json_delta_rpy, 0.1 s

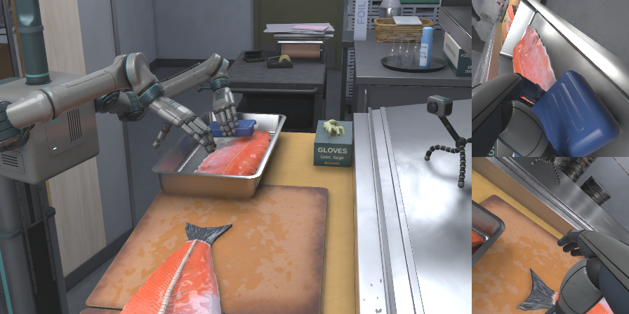R 520 -6 1114, 5 1 -100, 98 20 5, 93, tips 15 -27 114, 21 120 108, 4 121 112, -12 122 109, -29 116 87. L 327 536 964, 32 14 -94, -36 93 1, 89, tips 17 8 122, 21 -97 121, 4 -95 123, -12 -97 120, -28 -90 103. Camera 1290 -1114 1626, -46 81 -37, 87 49 -2

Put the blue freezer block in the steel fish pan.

{"left": {"position": {"x": 0.0, "y": -0.3, "z": -3.6}, "grip": 0.80, "thumb": {"thumb_x": -0.9, "thumb_y": 0.0, "thumb_z": 0.0}}}
